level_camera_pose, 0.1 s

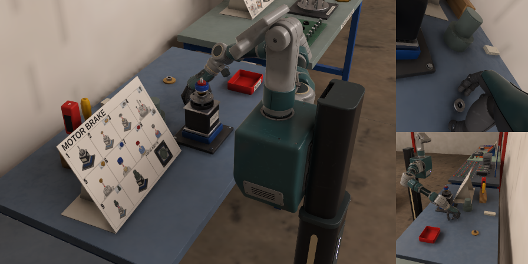R -18 1027 1670, -1 100 0, -98 -1 -22, 56, tips 14 11 124, 24 82 126, 6 82 125, -10 41 61, -22 40 56. Base. Camera 1803, -1 57 82, 100 2 0
R495757667499600500402499478056t500500500i500500500m500500500r500500500l500500500 B500500500

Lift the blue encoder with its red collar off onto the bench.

R495757667499600500402499479058t500498500i500501500m500501500r500499503l501499503
